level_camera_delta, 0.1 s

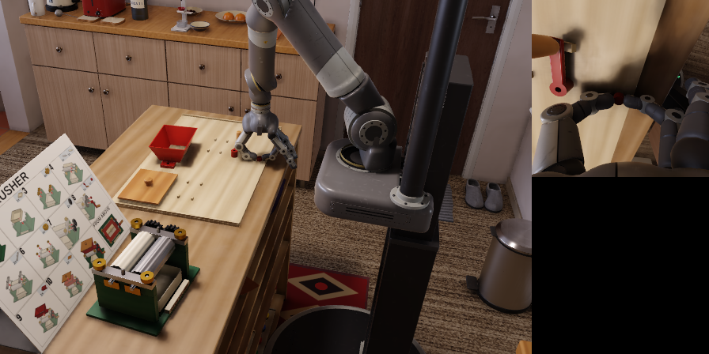R 15 863 1479, 2 100 0, 100 -2 -5, 13, tips 0 -22 157, 30 110 167, 0 14 159, -30 108 170. Base. Camera 877, 2 53 85, 100 -4 0

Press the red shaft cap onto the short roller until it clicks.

R500491500500500500487t500505498i500492504m500492496r500493504 B500500500
